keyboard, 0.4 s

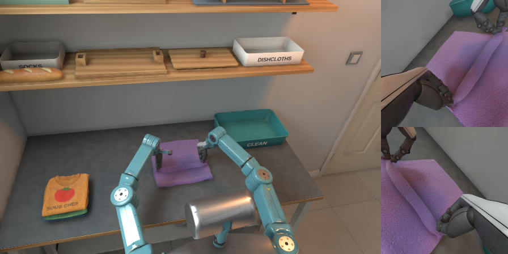R 138 1105 1050, 5 97 -23, -46 23 86, 0, tips 15 38 124, 21 45 124, 8 51 125. L -89 1104 994, 5 97 -23, -2 -23 -97, 0, tips 16 -37 125, 22 -51 126, 4 -49 124. Base. Camera 1950, 4 64 77, 100 -7 0

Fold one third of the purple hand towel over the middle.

R> d6 r33 s18 i1 L> d5 r33 s18 i1
